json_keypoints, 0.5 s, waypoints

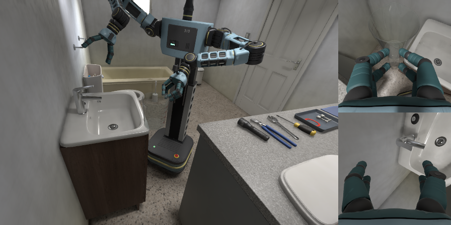R 545 -288 472, 58 -27 -77, -62 47 -63, 112, tips 19 -66 131, 19 66 131, -19 66 131, -19 -66 131. L 529 120 346, 74 -17 -65, -24 -97 -1, 16, tips 19 15 131, 19 -17 131, -19 -17 131, -19 16 131. Camera 1171 380 695, -79 -30 -54, -41 90 11
{"right": {"points": [476.3, -255.9, 565.1, 586.6, -318.6, 513.7, 504.4, -257.3, 431.1], "thumb": [18.6, -65.9, 131.1], "index": [18.6, 65.8, 131.2], "middle": [-18.6, 65.7, 131.2], "ring": [-18.6, -65.7, 131.2]}, "left": {"points": [440.2, 140.7, 424.6, 524.4, 102.6, 346.0, 532.9, 137.5, 346.5], "thumb": [18.6, 15.1, 130.9], "index": [18.6, -17.0, 131.0], "middle": [-18.6, -16.5, 130.9], "ring": [-18.6, 15.6, 130.6]}}

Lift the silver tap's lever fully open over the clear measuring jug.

{"right": {"points": [498.7, -278.1, 527.6, 628.1, -312.9, 499.9, 545.7, -290.5, 399.7], "thumb": [18.6, -65.8, 131.2], "index": [18.6, 65.7, 131.2]}, "left": {"points": [407.9, -8.8, 380.1, 469.5, -76.8, 302.1, 483.5, -61.2, 302.3], "thumb": [18.6, -0.8, 124.0], "index": [18.6, 7.0, 119.4], "middle": [-18.6, 7.2, 119.6], "ring": [-18.6, -7.1, 120.1]}}
